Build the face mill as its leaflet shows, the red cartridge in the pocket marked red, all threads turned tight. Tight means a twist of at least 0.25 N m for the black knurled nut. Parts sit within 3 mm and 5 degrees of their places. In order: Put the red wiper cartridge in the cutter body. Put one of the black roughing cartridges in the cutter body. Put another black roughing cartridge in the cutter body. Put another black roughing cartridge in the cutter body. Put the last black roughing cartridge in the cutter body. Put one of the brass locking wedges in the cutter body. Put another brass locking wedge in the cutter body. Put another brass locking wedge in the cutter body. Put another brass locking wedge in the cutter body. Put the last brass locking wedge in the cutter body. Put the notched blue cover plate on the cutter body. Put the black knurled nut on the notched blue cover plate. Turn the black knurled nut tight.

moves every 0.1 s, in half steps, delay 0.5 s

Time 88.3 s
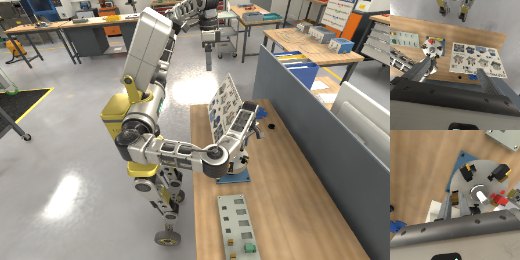C542 R545662399500600500422500438017e505610339 L507573435500600500505500600110e470543491

R499508503
R500510500
R500510500
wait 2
R500500500
hold
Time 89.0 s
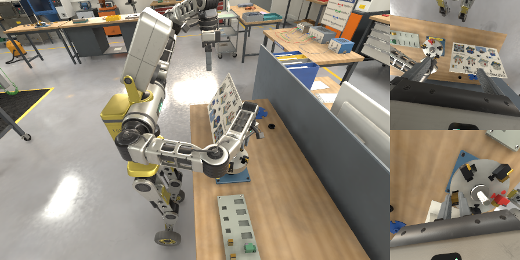C542 R545663399500600500422500438017e505610339 L507573435500600500505500600110e470543491

hold
R500504500
R500510500
R500520500
R500526500
R500522500
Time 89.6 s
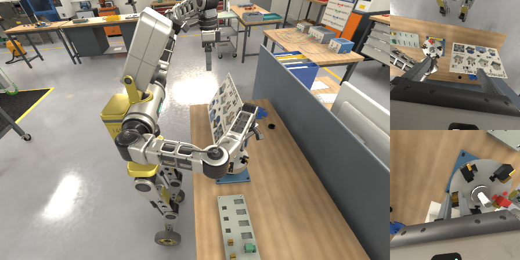C542 R545664399500600500422500438017e505611339 L507573435500600500505500600110e470543491

R500514500
hold
R500502500500500500516
hold
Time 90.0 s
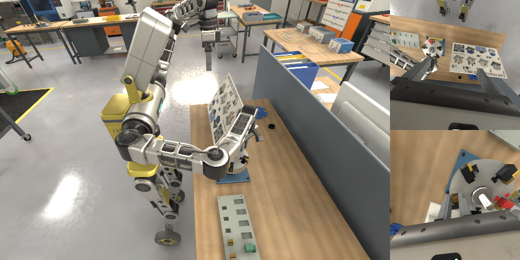C542 R545667399500600500422500438017e505612339 L507573435500600500505500600110e470543491

hold
hold
R500496500
R500484500
